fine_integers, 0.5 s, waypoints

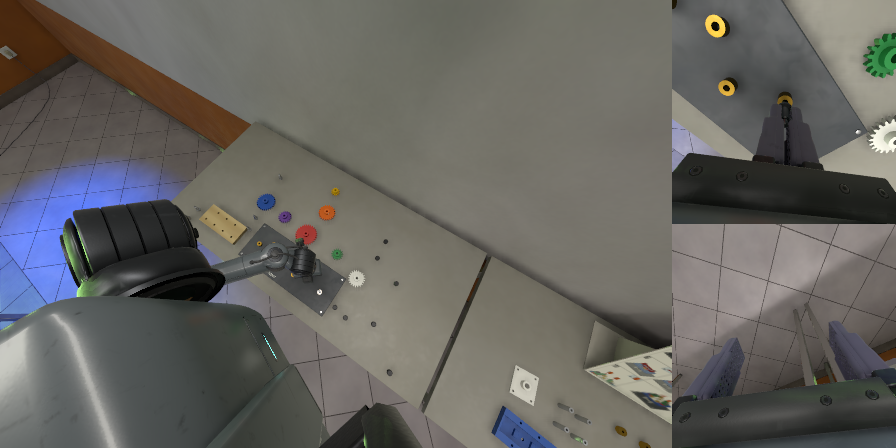R 20 -440 95, 0 0 -100, 0 100 0, 94. L 192 210 68, 0 0 -100, 87 -49 0, 9. Base. Head 54 69. Camera 193 45 927, 21 29 -93, 81 -59 0
1981,-44044,9526,-7,-31414,4,9400,19152,20955,6810,27139,15807,-1,854,0,0,0,9439,12013

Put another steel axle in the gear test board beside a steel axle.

2020,-44034,9508,-7,-31415,3,9400,19252,20942,5625,27141,15804,6,0,-16,-15,-2,9412,12007
